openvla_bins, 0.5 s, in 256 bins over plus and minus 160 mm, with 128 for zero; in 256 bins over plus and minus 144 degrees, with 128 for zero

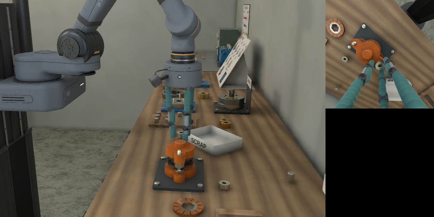R 53 68 995, 0 96 28, -98 -6 21, 35. Base. Camera 1295, 0 -96 -28

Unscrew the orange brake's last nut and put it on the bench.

128 128 128 128 181 143 70 128 128 128
